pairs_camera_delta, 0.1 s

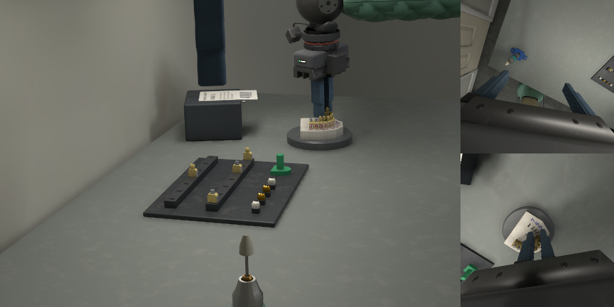R 176 -83 1460, 7 93 35, 69 -29 66, 13. L -15 -81 633, 4 95 31, -1 -31 95, 110. Base. Camera 437, -4 -95 -31

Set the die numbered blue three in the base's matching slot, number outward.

R: position x=+0 y=+5 z=+1 grip=-13 | L: position x=+0 y=+0 z=+0 | base forward=+0 left=+0 turn_left=+0.0
